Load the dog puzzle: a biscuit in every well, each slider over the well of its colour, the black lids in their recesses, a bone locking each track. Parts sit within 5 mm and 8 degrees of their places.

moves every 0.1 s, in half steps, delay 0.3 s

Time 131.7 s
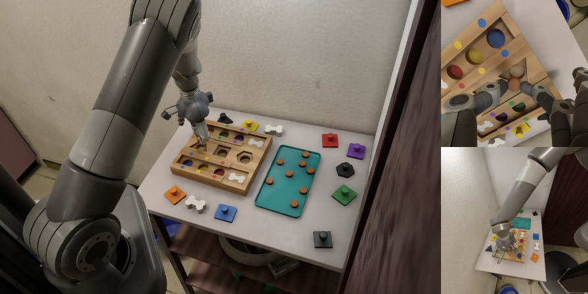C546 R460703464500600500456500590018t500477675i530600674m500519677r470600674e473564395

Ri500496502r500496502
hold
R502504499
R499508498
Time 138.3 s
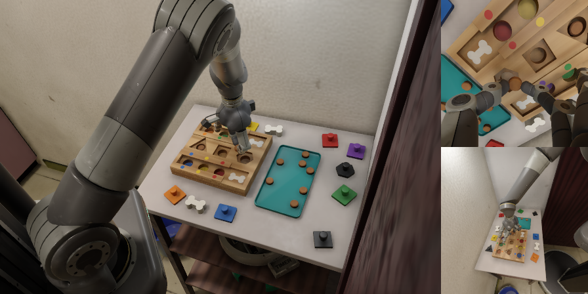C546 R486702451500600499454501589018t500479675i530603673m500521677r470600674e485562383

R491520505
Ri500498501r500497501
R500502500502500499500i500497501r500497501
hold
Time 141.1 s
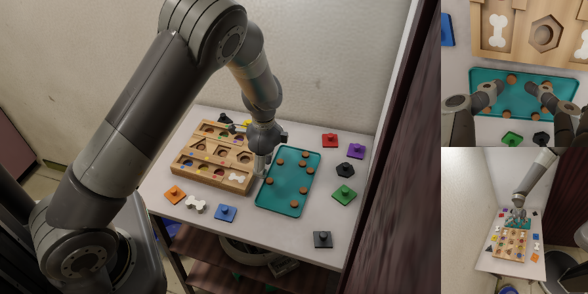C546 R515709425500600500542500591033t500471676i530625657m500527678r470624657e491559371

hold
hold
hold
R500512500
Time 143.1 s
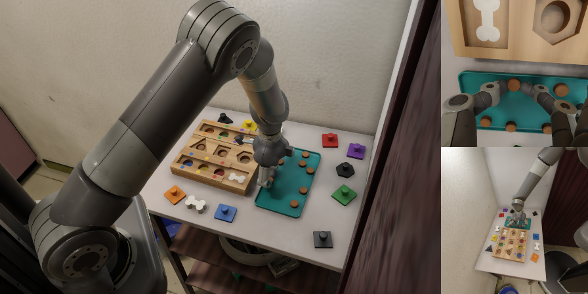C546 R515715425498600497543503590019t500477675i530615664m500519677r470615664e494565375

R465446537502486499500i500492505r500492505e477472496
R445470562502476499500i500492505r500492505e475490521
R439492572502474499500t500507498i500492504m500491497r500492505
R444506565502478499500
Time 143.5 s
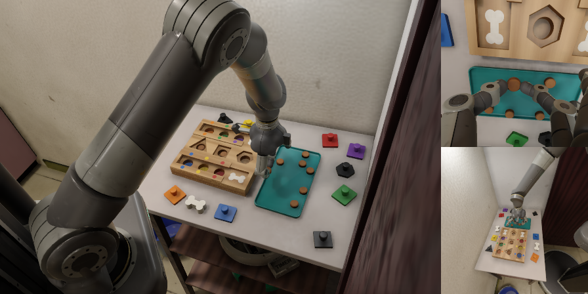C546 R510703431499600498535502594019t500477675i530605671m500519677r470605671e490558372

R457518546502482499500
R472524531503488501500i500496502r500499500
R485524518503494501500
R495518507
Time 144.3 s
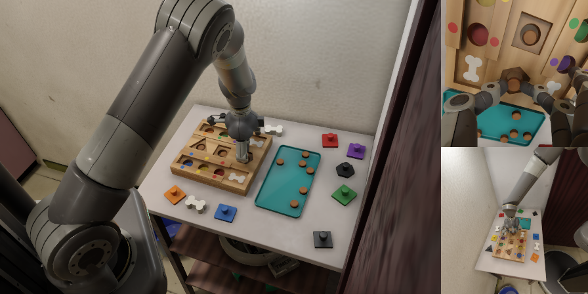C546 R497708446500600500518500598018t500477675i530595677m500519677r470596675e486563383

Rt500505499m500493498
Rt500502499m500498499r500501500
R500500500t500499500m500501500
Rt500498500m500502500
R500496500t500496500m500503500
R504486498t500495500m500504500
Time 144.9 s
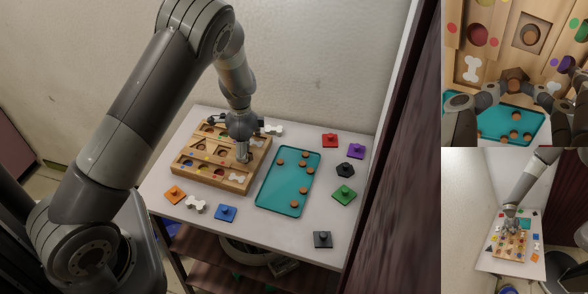C546 R497708446500600500518500598021t500476676i530595677m500520677r470596676e486563383

R514476497i500504498r500503498
R543472495i500516491m500504500r500515491
R572474495i500520488r500517490
R588488495t500499500i500520487m500502501r500516490
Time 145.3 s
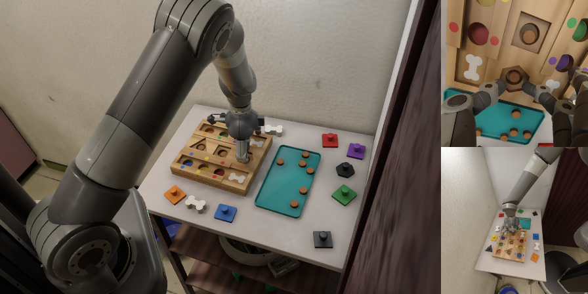C546 R500705445500600500518500598029t500472676i530596676m500524677r470597675e486562381

R592504493i500515489r500513491
R580528493i500511492m500501501r500511492
R563544495i500507494r500509494
R533544498r500506495
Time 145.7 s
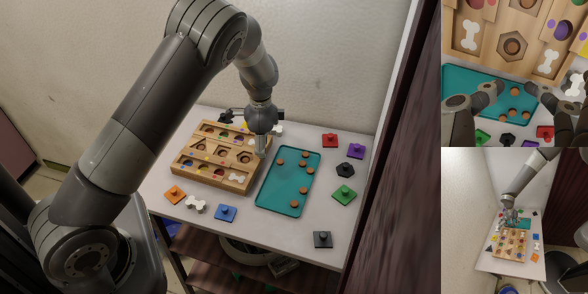C546 R517703444499600500518500598032t500471676i530617663m500527678r470615664e492565377

R509534500
R498516501
R497504499i500501499r500504497
hold
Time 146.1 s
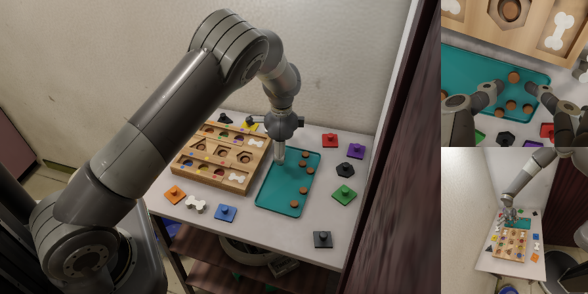C546 R526711444499600500518500598033t500471676i530624657m500527678r470622659e498574378

Rr500503497
R500502500
R500512500
R499522498
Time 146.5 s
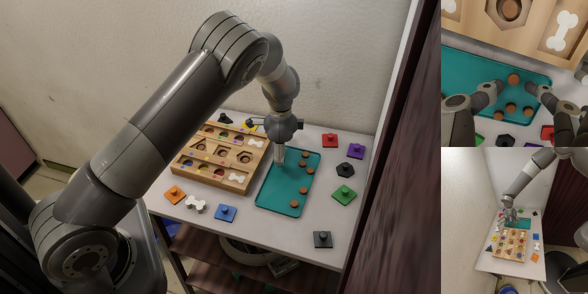C546 R525712444500600500518500598033t500471676i530624657m500527678r470625657e498574378

R499520498
R500514500
R500508500
hold
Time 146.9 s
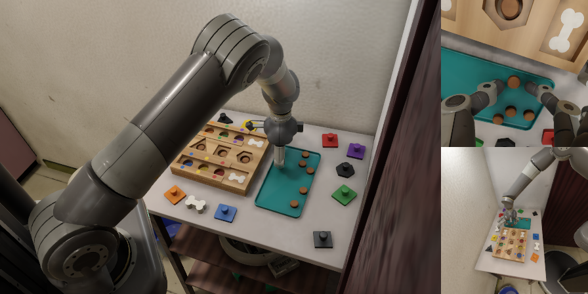C546 R525716444500600500518500598033t500471676i530625657m500527678r470625657e498576379

hold
R500502500497498499500t500504500m500496500
R500504500496498500500t500510500m500495500
Rt500504500m500495500
Rt500504500m500495500
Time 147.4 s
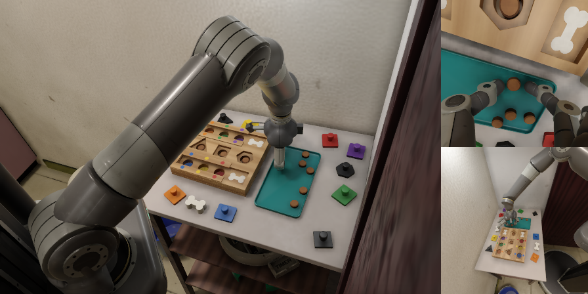C546 R525717444500600500517500599032t500471676i530625657m500526678r470625657e498577380

R501502497t500504500m500495500
R501498497
R501486497t500501500m500499500
R500470500t500502499i500498502m500494498r500497502
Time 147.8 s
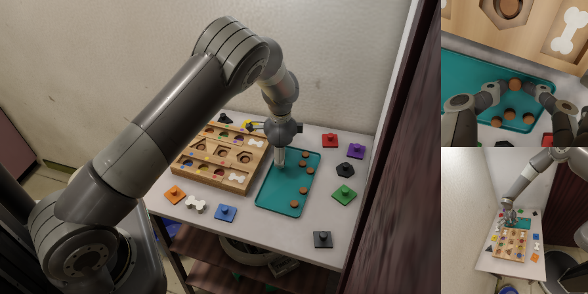C546 R525717444500600499517501599022t500477676i530625657m500522678r470625657e498577381

R498440501t500505498i500495504m500489496r500493506
R488422500498498501500t500507497i500493506m500488495r500493506
R451442502498484501500t500508497i500492506m500488496r500492506e479452482
R411474503500468500500i500492506r500492506
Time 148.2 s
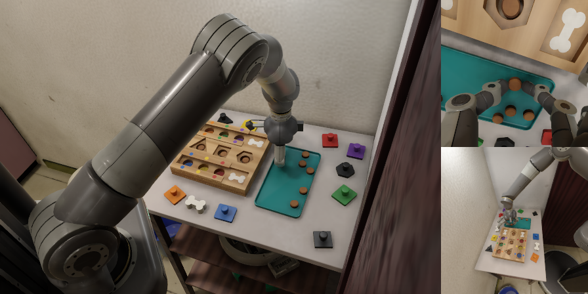C546 R525709444500600498517502599019t500478676i530623658m500520678r470622659e496573379

R395492505500462500500t500508497i500492506r500492506
R394496506500462500500i500492505r500492505
R394500503500462500500i500492505r500492505
R394500503501462502500i500492505r500492505
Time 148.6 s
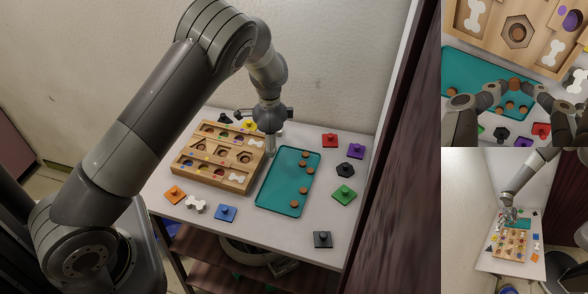C546 R512701444500600499501501600018t500478676i530615664m500520677r470614665e490563377

R395500505501464502500i500492504r500492505
R395500505501464502500i500493504r500492504
R397500504499462503500i500493504r500493503
R397502504500462500500
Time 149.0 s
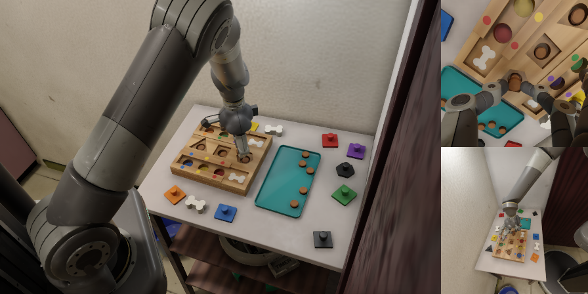C546 R485701445501600500468501595018t500478676i530604671m500520678r470603672e483558380

R402506503500466500500i500494503r500496502
R410510501501468502500
R428520503501474502500
R451526502501482502500
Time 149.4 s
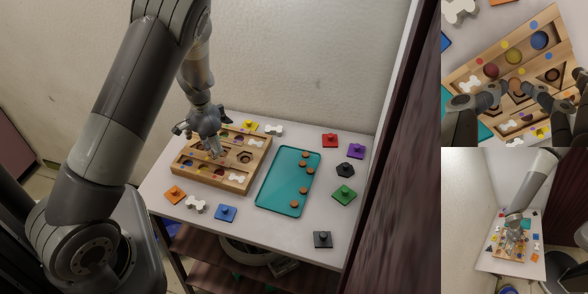C546 R462702446501600500442501582018t500478676i530598675m500520678r470596675e474556385

R471524502500490500500
R488520500
hold
hold
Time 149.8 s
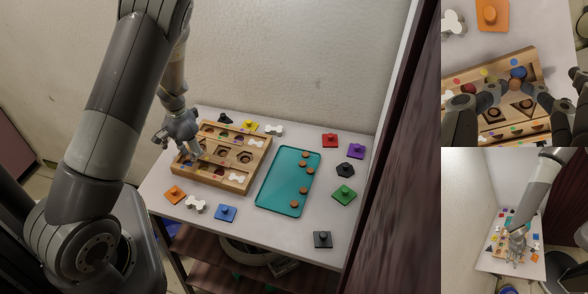C546 R451706446500600500431500572018t500478676i530595676m500520678r470594676e470558391

hold
R500500500
Rt500506498m500492498
Rt500502499m500497499
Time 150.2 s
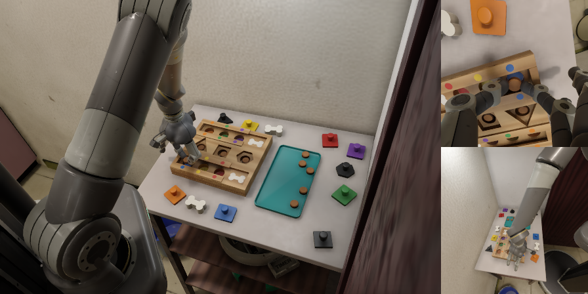C546 R450708446500600500431500572018t500478676i530595676m500520678r470594677e470559392

R500500500t500499500m500501500
Rt500498500m500502500
R502496499t500496500m500503500
R506486499500498500500t500495500m500504500
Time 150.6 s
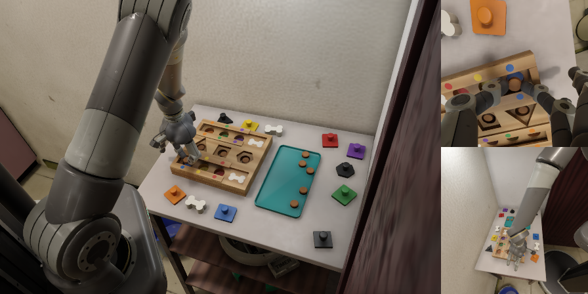C546 R450708446500600500431500572021t500477676i530595676m500521678r470594677e470559392

R517476498500494500500t500494500i500514493m500504500r500515492
R545472496500484500500i500517491m500504500r500520489
R571476496501474502500i500521488r500524485e550500459
R587484493499468503500i500517488r500516489e559508459
R594492492498466501500i500513490r500511491e555514463
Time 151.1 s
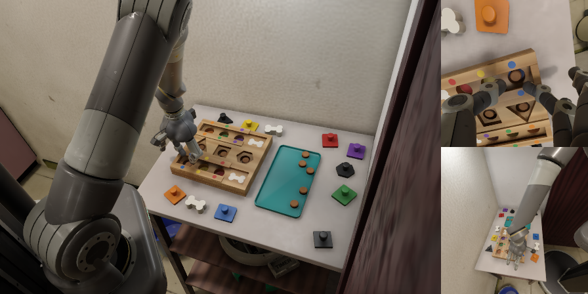C546 R453704446500600500428500569030t500472676i530601673m500525678r470601673e473557388

R592498493500466500500r500506495
R592500493500466500500i500505496r500504496
R594500492499466498500
R592502493501464497500
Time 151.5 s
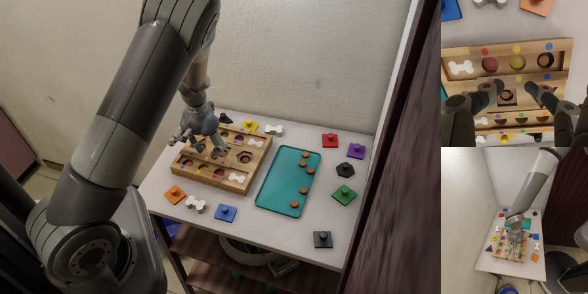C546 R472701445499600500413500549033t500471676i530621660m500527678r470621660e485559379

R592500493502464499500
R594500492500466500500
R595500494500466500500
R593500495500466500500
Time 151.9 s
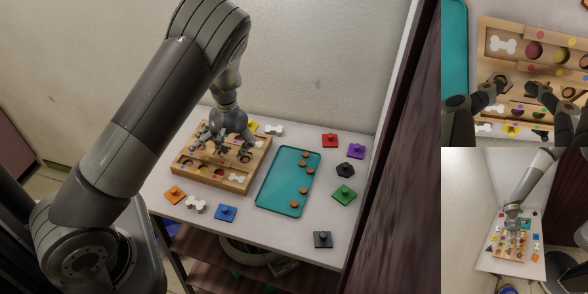C546 R496701443500600500402500520033t500471676i530625657m500527678r470624657e495564372

R592500493499466498500
R592500493501466497500
R592506493502466499500
R592512493500466500500
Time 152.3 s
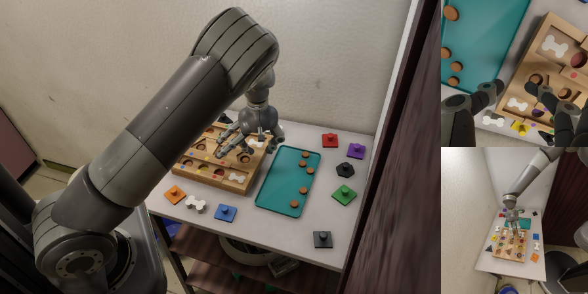C546 R514701442499600500400499497033t500471676i530625657m500527678r470624657e503570366

R583528494499468498500
R570542494501474497500
R542542498502484499500
R516532500
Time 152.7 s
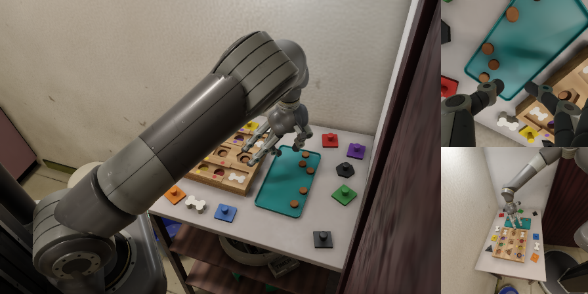C546 R537705440499600499405499468033t500471676i530625657m500527678r470624657e509580364

R503518501
hold
R499500498499500498500
hold
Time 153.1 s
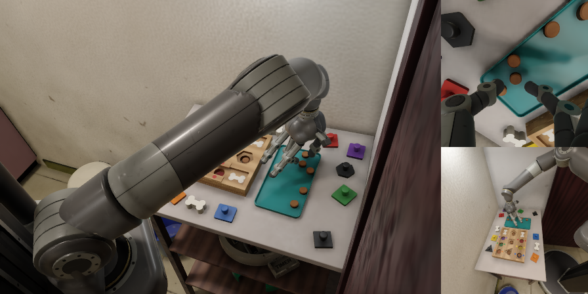C546 R543712440499600500408499461033t500471676i530625657m500527678r470624657e512587365

hold
R500510500e506510494
R501522497
R501522497
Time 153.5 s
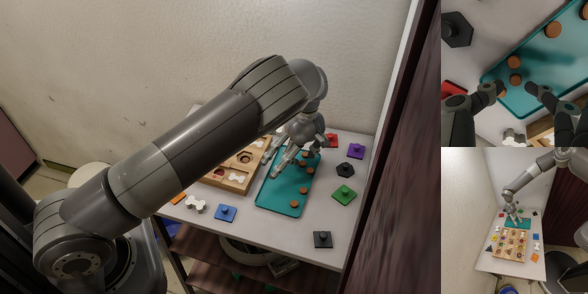C546 R543712440500600500408500461033t500471676i530625657m500527678r470624657e512587365

R498514501
R498506501
R500502500
hold
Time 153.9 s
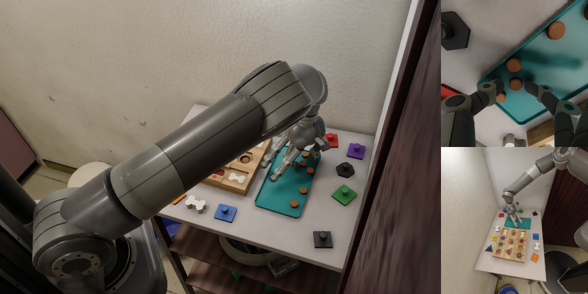C546 R543716439500600499408500461033t500471676i530625657m500527678r470624657e513590365

hold
R500502500503500496500t500504500m500496500
R499504498503500494500m500497500
R499504498t500503499i500499501m500495499r500498502
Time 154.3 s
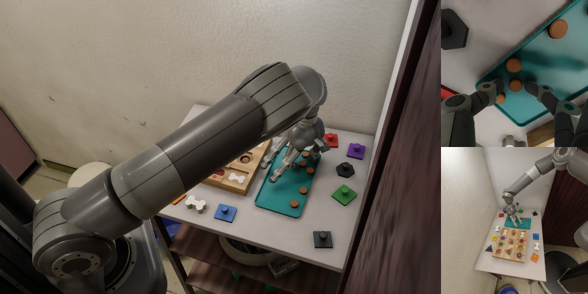C546 R543717440500600500408500461033t500471676i530625657m500527678r470624657e513590365

Rt500506498i500495504m500490497r500494505
Rt500507498i500491507m500488497r500493506
R500498500i500492507r500492506
R499484498t500506499i500492506m500493498r500492506
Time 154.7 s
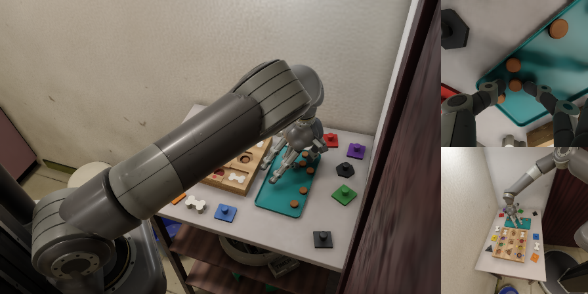C546 R543717440503600501408503461022t500475675i530622660m500520676r470621660e513589365

R498470501i500492506m500492498r500492506
R488450507500502500500t500506499i500492506r500492505
R472436515500506500500i500492505r500492505
R446444530500512500500t500507498i500493504m500491497r500492505
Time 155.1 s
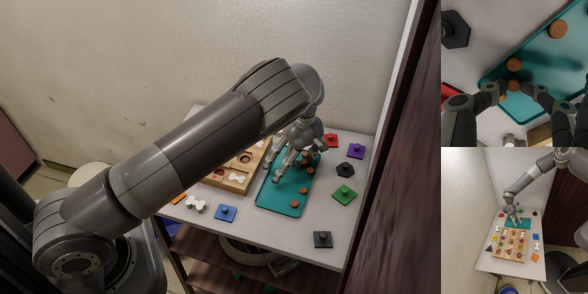C546 R543714440503600501408503461019t500477675i530613666m500519676r470613666e512586364

R424462544498516501500i500497502r500492505
R413480550498518501500i500496502r500492505
R411492551499520503500i500495502r500492504
R410498549499520503500i500497501
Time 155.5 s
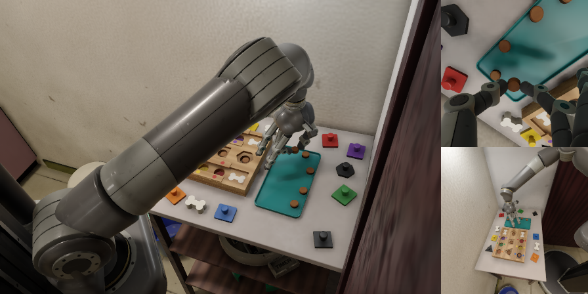C546 R531702446503600501405503469019t500477675i530605672m500519677r470604672e506577367

R413498550500520500500i500496502r500496502
R411500551501518502500i500495502r500497501e471502543
R410500551499518503500e471506543
R410500549499520503500e466504546
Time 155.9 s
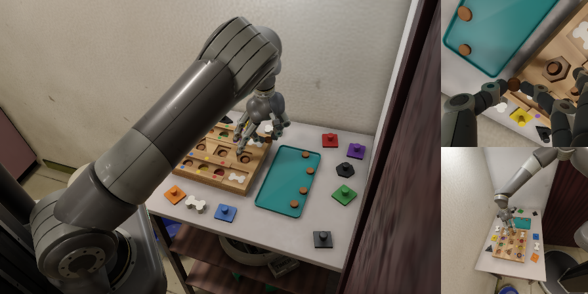C546 R509701459502600500401502486019t500477675i530600674m500519677r470596676e499574377

R410500551501520502500i500498501e461504546
R410500551501518502500e461508546
R413502550501518502500e460510544
R419508544501518502500e462514543
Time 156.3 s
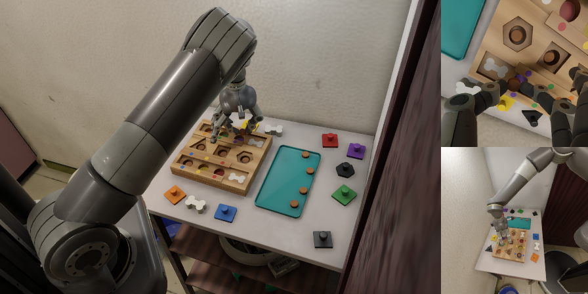C546 R488701470501600500400501501019t500477675i530595676m500519677r470594676e491576388

R426514540501516502500e466518541
R442520532500512500500e473520533
R462526523500508500500
R481524511
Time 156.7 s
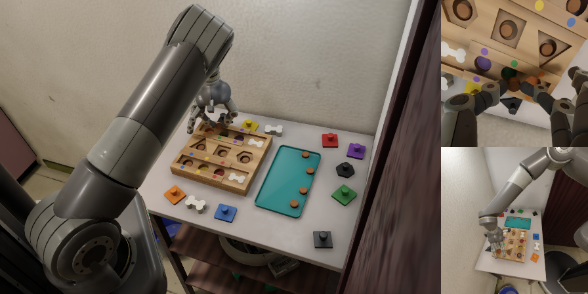C546 R472703479500600500401500513019t500477675i530595676m500519677r470594676e482579398

R493516504
R500508500
hold
hold
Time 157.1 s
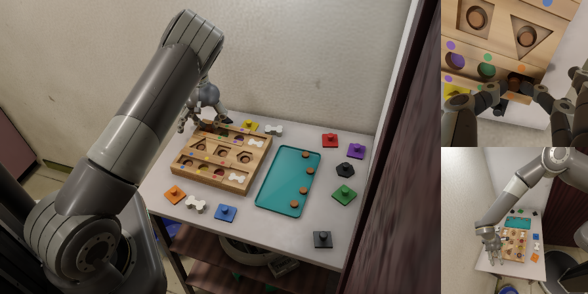C546 R467708482500600499401500517019t500477675i530595676m500519677r470594676e480583402

hold
R499500498t500505498m500493498
Rt500502499m500498499
R500498500t500499500m500501500
R502494499500502500500t500498500m500502500
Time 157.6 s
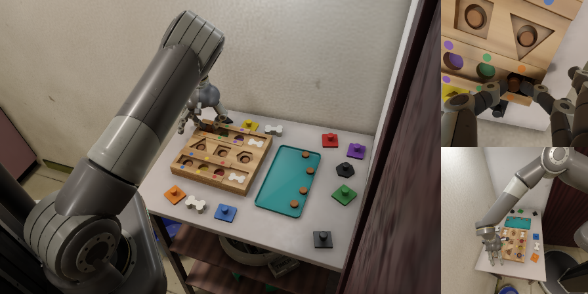C546 R467708482500600499401500517019t500477675i530595676m500519677r470594676e480583402

R505484493500504500500t500496500m500503500
R512474484500508500500t500496500m500503500
R531472465502520499500i500504498m500503500r500504498
R546476443500530500500t500497500i500516491m500504500r500515492
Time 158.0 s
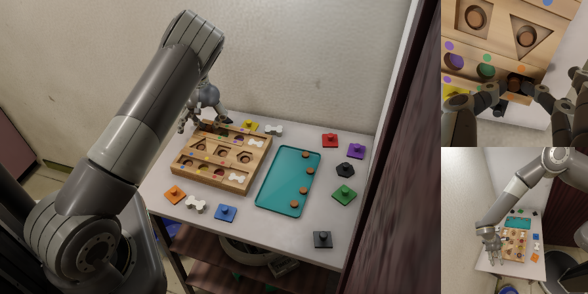C546 R467707482500600499402500518023t500475675i530595676m500521677r470594676e480582401

R554484432500534500500i500520489r500517491
R558492430500536500500i500520488m500503501r500521487
R557498428498538501500i500515489r500517488
R558500430498538501500i500510492r500512491
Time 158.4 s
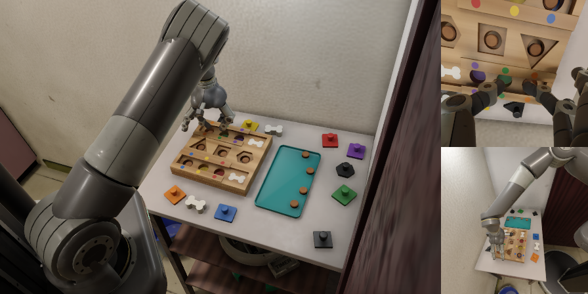C546 R478702468500600500409500541031t500471675i530611668m500526677r470608669e484572392

R558500430500536500500r500508494
R558500430500536500500
R557500428498538501500i500503497
R557500428498536501500e520482453
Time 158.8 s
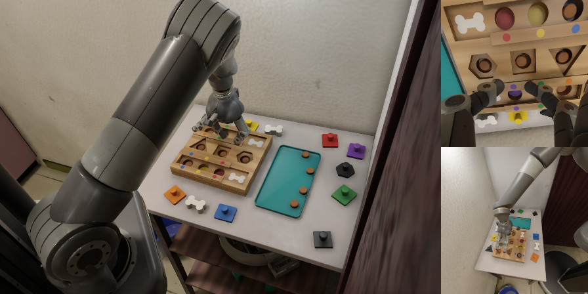C546 R491701453500600500425500566033t500471675i530622659m500527678r470624658e489565382

R556500431500536500500e520484453
R558500430500538500500i500504497
R558498430500536500500
R557500428498536501500i500503497
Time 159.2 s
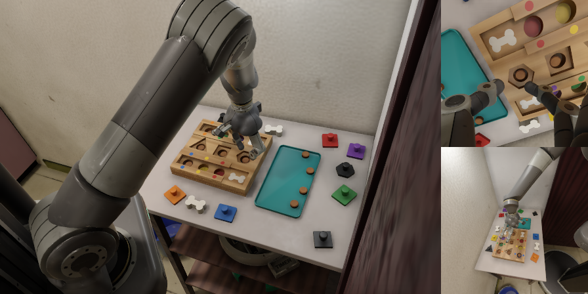C546 R504702437500600500447499585033t500471675i530621660m500527678r470625657e493561371

R558500430498536501500
R558500430500536500500
R556504431499536498500
R555510429499538498500
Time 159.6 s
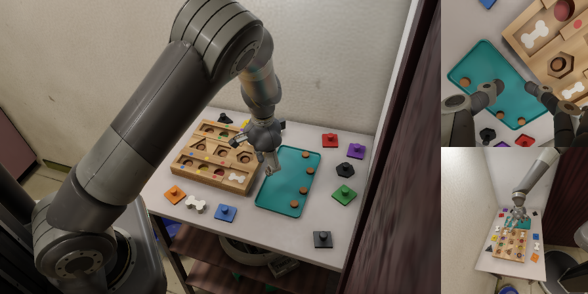C546 R515701423499600500470500595033t500471675i530625657m500527678r470624657e496558361

R553526435500536500500
R548542442500530500500
R530544463500518500500
R512534484500508500500
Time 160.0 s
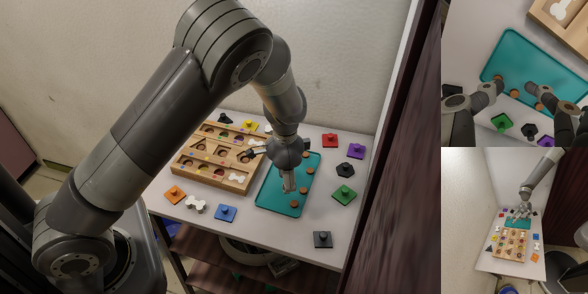C546 R527704408500600500498500600033t500471675i530625657m500527678r470624657e499557354

R501518497
R498506501
hold
hold
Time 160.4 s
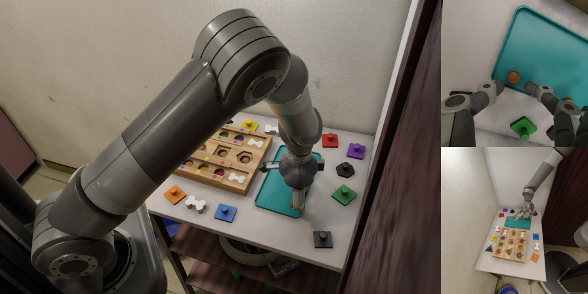C546 R532712402500600501507499600033t500471675i530625657m500527678r470624657e502562353

R498510501
R496522502
R496522502
R498516501
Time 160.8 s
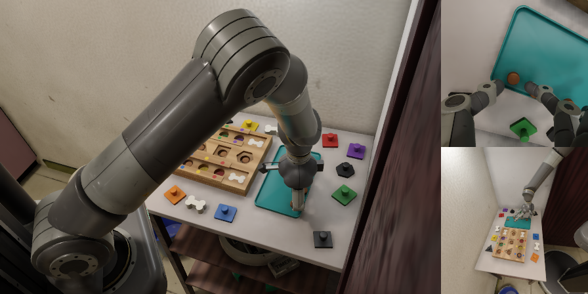C546 R531714403500600501507499600033t500471675i530625657m500527678r470624657e503562354

hold
hold
hold
R500500500
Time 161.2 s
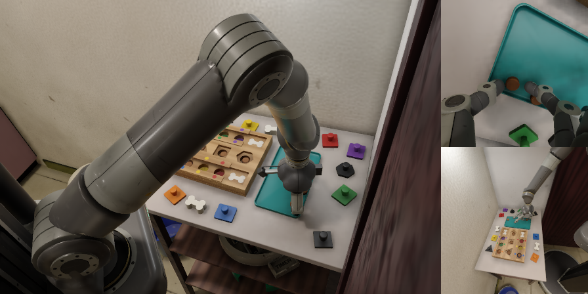C546 R531717403500600500507500600033t500471675i530625657m500527678r470624657e504565356

Rt500503500m500496500
R500502500496500500500t500510500m500495500
R501504502491500500500m500495500
Rt500504500m500495500
Rt500503500m500495500
Rt500501500i500499501m500498500
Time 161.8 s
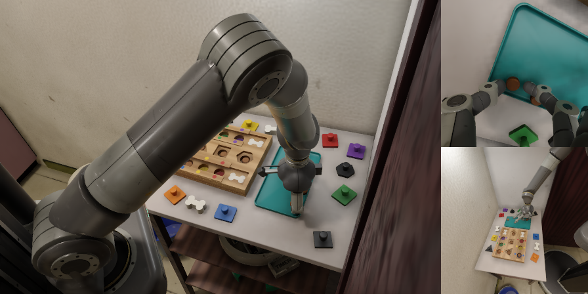C546 R531717403500600498507502600023t500477676i530625657m500523678r470624657e503565358

R500500496t500504499i500496504m500494498r500498502
R499488498t500507497i500493506m500490496r500493506
R496472502500498500500i500493506r500492507
R488450516500492500500t500508498i500492506m500490497r500491507
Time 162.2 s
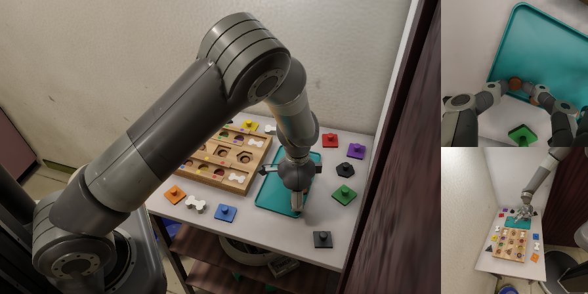C546 R531716403500600497507503600019t500478676i530623658m500521678r470624658e503565358

R477434533502486499500t500508498i500492506r500492506
R460442556503478501500i500492506r500492506
R447462574504470503500i500492505r500492505
R443482583503466501500i500492505r500493505e489502526
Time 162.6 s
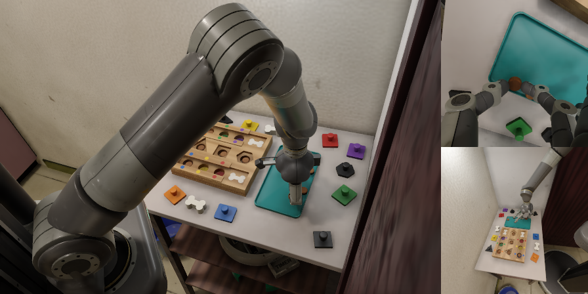C546 R527705408501600498499502600018t500480676i530614666m500521677r470613666e499559356

R442492586504466500500i500492505r500497502e493510533
R440498587505464502500i500492505r500496502
R439500585505464502500r500501500
R439502585504464503500
